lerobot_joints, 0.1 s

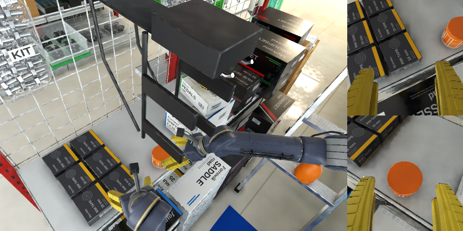R joints 30 14 -58 76 34 -47 -152, 643 27 81, 55 43 -72, 62 -79 0, 95. L joints 11 30 -35 104 28 -72 -126, 571 228 118, 63 -7 -77, -14 -99 -2, 96. Camera 280 333 836, 51 -42 -75, -55 -83 9
{"right_j1.pos": 30.3, "right_j2.pos": 13.8, "right_j3.pos": -57.8, "right_j4.pos": 76.4, "right_j5.pos": 34.4, "right_j6.pos": -47.4, "right_j7.pos": -152.1, "right_grip.pos": 86, "left_j1.pos": 10.5, "left_j2.pos": 30.1, "left_j3.pos": -35.5, "left_j4.pos": 104.5, "left_j5.pos": 28.4, "left_j6.pos": -72.0, "left_j7.pos": -125.5, "left_grip.pos": 87}

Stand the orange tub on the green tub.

{"right_j1.pos": 33.9, "right_j2.pos": 10.8, "right_j3.pos": -62.3, "right_j4.pos": 67.4, "right_j5.pos": 34.8, "right_j6.pos": -42.1, "right_j7.pos": -152.5, "right_grip.pos": 86, "left_j1.pos": 10.5, "left_j2.pos": 30.1, "left_j3.pos": -35.5, "left_j4.pos": 104.5, "left_j5.pos": 28.4, "left_j6.pos": -71.9, "left_j7.pos": -125.5, "left_grip.pos": 86}
